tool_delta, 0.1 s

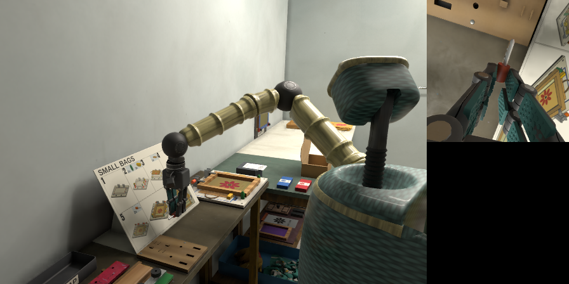R -129 519 1057, 0 100 -1, -91 1 42, 14. Camera 595, 0 25 97, 100 1 0

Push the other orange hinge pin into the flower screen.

R447499499500499500486
